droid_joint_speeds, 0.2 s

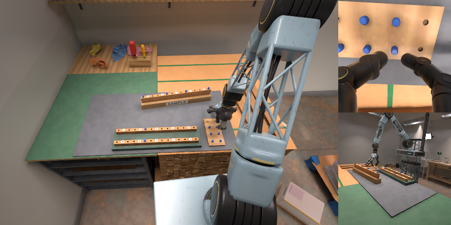R joints 21 41 1 125 -3 15 -14, 545 -178 73, 0 0 -100, 100 -7 0, 20, tips 0 -23 176, 30 125 157, 0 20 178, -30 124 157. Torso joints 727. Camera 14 195 939, 60 -7 -80, -11 -99 0

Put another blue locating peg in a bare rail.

[-0.01, 0.13, -0.01, -0.03, 0.00, -0.11, 0.00, 0.87, 0.000, 0.000, 0.000, 0.000, 0.000, 0.000, 0.000, 0.000, 0.000, 0.000, 0.000, 0.000, 0.001]
